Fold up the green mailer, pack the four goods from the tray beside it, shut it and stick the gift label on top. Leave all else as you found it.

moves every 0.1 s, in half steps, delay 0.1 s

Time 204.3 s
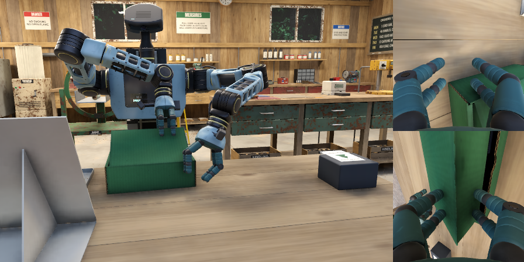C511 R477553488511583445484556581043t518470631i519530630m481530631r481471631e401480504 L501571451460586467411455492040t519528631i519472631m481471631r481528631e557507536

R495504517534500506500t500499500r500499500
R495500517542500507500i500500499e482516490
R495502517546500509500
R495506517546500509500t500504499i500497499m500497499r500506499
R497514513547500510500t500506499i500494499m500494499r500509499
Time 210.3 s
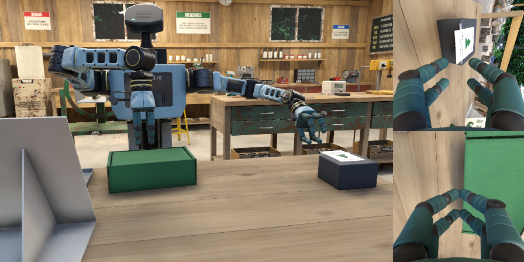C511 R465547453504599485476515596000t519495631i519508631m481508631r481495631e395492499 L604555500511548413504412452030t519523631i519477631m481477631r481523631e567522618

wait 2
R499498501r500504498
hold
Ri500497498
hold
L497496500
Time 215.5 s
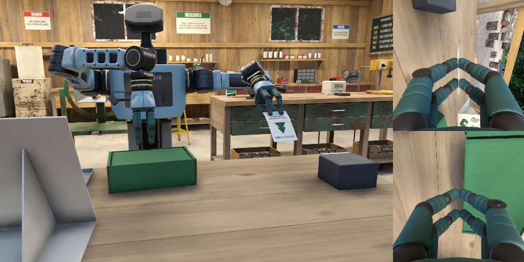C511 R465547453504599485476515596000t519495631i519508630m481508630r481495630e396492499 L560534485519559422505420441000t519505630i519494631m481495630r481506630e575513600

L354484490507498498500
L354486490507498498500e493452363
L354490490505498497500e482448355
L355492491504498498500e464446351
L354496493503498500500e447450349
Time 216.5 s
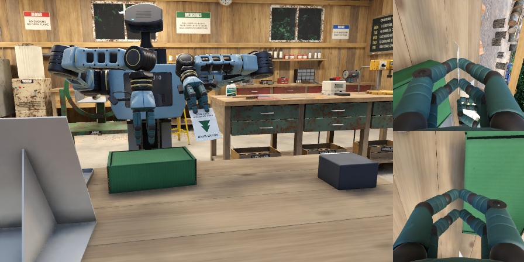C511 R465547453504599485476515596000t519495631i519508630m481508630r481495630e396492499 L502531481524563426506423436000t519505630i519494631m481495630r481506630e562495544

L355530497486500504500e374500398
L358538500482502505500e366496416
L361548500475502507500e356480433
L365558501471502509500e350476449
L392552501472502507500e369480467
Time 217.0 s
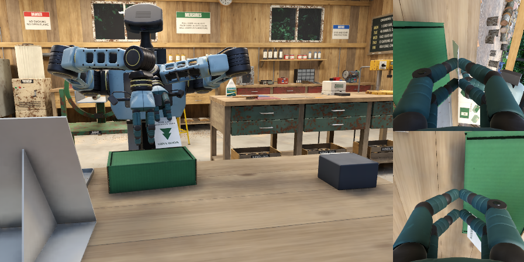C511 R465547453504599485476515596000t519495631i519508630m481508630r481495630e396492499 L473538480523556421508417444000t519505630i519494631m481495630r481506630e535493524

L434534502
hold
L493504502
hold
hold
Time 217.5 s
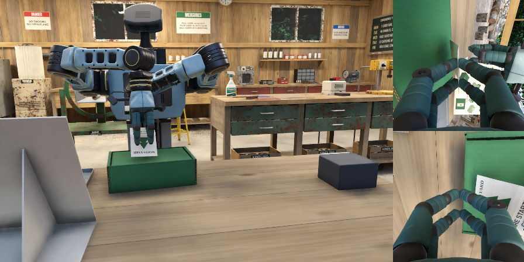C511 R465547453504599485476515596000t519495631i519508630m481508630r481495630e396492499 L459545480521547414511412455000t519505630i519494631m481495630r481506630e517490520

L500506497500498500500
R499502504 L498512493
R497512519504500501500 L497522500506496502500
R494526534511502502500 L495528514513498503500
R490536547517502505500 L494534524517500505500
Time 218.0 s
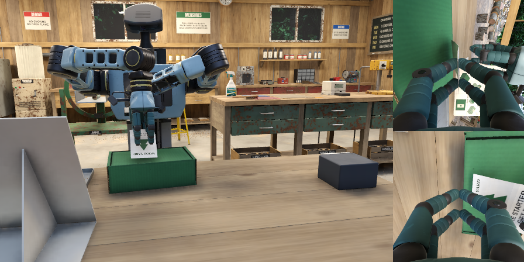C511 R465547454504599485476515596000t519495631i519508630m481508630r481495630e395492499 L458546479522547415511412454000t519505630i519494631m481495630r481506630e517492519

R489544549519500506500 L495536527519500506500
R491550543517500505500 L494540524519500506500
R492554533516500503500 L496540520519500506500
R494546522511500502500 L497530513513500503500
R497536513
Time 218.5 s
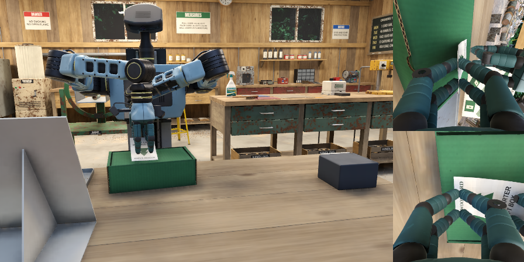C511 R463557462501600497477503597000t519495631i519508630m481508630r481495630e394496497 L457554484520558421515419444000t519505630i519494631m481495630r481506630e517496518

R499524507
R500520503
R500516503t500502499i500495498m500495498r500505498
Rt500503498i500493497m500493497r500507497
Rt500504498i500492497
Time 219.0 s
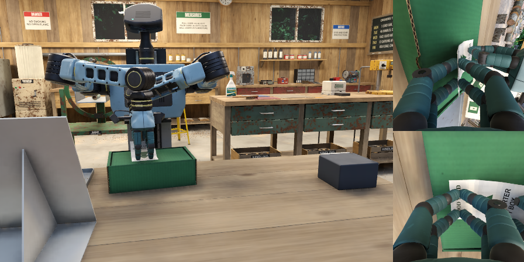C511 R463561464500600499477501597000t519496630i519508630m481508630r481495630e394498497 L457557485520561423515421441000t519505630i519494630m481495630r481506630e517497518

Rm500492497
hold
Rt500505499i500492498r500507498
Lt500494497i500510495m500508496r500492496
Ri500491497r500508497 Lt500499500i500500499m500501500r500499500
Rm500492497 Lt500502500i500498500m500498500r500502500
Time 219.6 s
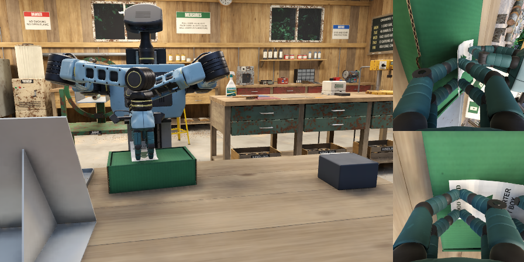C511 R463561464500600499477501597000t519496630i519508630m481508630r481496630e394499497 L457557485520561423515421441000t519505630i519494630m481495630r481506630e517497518

Rt500506498m500491497 Lt500504500i500496500m500496500r500504500
Lt500512500i500490500m500490500r500511500
Lt500513500i500486500m500487500r500513500
Lt500509500i500487499m500491500r500509500
Li500490499m500495500r500504500
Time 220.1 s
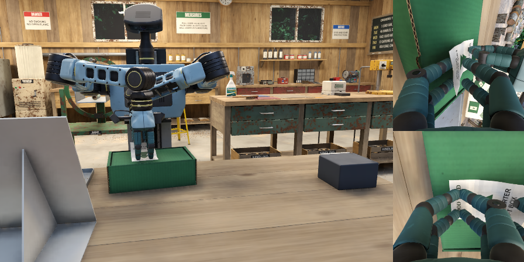C511 R463561464500600499477501597000t519496630i519508630m481508630r481496630e394499497 L457557485520561423515421441015t519516631i519484631m481485631r481515630e517497518

hold
Lr500500501
L500498508i500498500
L499496513i500499500
L498496517i500501500
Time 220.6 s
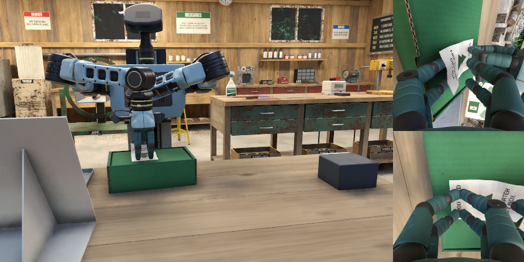C511 R463561464500600499477501597000t519496630i519508631m481508631r481496630e394498497 L457557484520561423515421441027t519519631i519476631m481481631r481519631e517497518

L497496521i500501500
L495496527i500501500
L493496532i500501500
L492496536e484492499
L492496536e483484501
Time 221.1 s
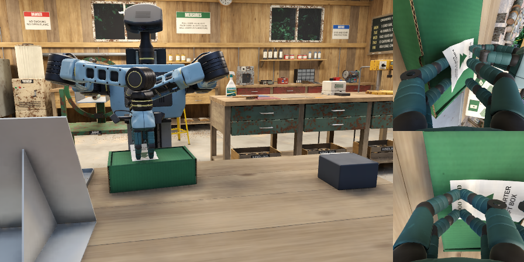C511 R463561464500600500477500597000t519497630i519509631m481508631r481496630e394498497 L456556487519560423515420442024t519519631i519479632m481481631r481519631e517497518

L492494539i500500499e478472504
L497494540i500501500e478466507
L500492545e475458510
L504490549e478452513
L502492542e478458513
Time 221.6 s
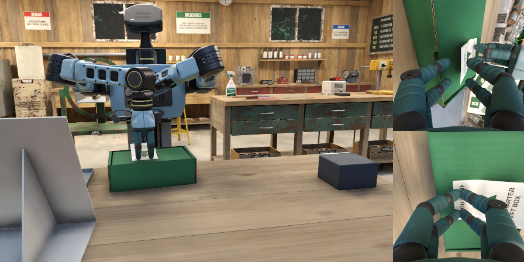C511 R463561464500600500477500597000t519497630i519509631m481508631r481496630e394499497 L455555496519561423515421441023t519519631i519480631m481481631r481519631e512492519

L503496527
hold
hold
hold
hold
hold
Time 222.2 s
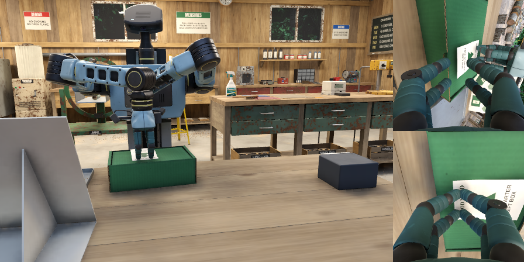C511 R463561464500600500477500597000t519497630i519509631m481508631r481496630e394499497 L456554501520561423515421441023t519519631i519480631m481481631r481519631e509487520

L501500499
L503502497
hold
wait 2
R498504509 L513484503t500507500i500494500m500494500r500506500
R496494520 L524468506t500518500i500482500m500482500r500518500
